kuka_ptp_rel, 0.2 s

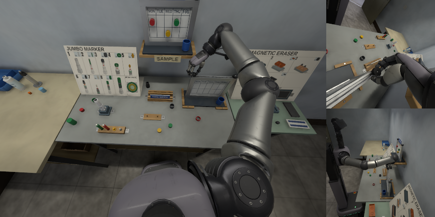R joints 94 50 96 54 -56 -100 -89, 535 -271 1007, 0 0 -100, -15 99 0, 19, tips 13 22 104, 21 54 106, 5 54 105, -8 34 53. Torso joints 755. Base. Head -12 59. Camera 118 -16 1412, 50 -10 -86, -20 -98 0

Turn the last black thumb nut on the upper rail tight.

PTP_REL {A1 -0.62, A2 9.90, A3 0.40, A4 15.54, A5 -3.36, A6 16.21, A7 22.93}
GRIP(4.3)
SET_ring({ring_x 0.0, ring_y 0.0, ring_z -1.6})
